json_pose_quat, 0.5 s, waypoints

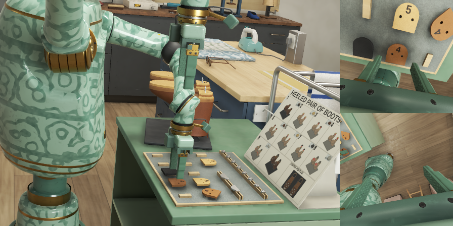R 319 -352 432, 0 0 -100, 0 -100 0, 110. L 372 17 61, 0 2 -100, 19 -98 -2, 63. Base. Camera 160 -1557 702, 11 95 -28, 99 -8 10
{"right": {"position": [0.319, -0.352, 0.432], "rotation": [0.001, -1.000, -0.001, 0.000], "gripper": 0.110}, "left": {"position": [0.372, 0.017, 0.061], "rotation": [0.008, -0.995, -0.097, 0.002], "gripper": 0.063}, "base": [0.000, 0.000, 0.000]}

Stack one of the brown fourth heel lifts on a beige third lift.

{"left": {"position": [0.373, 0.018, 0.031], "rotation": [0.002, -0.995, -0.097, 0.002]}}
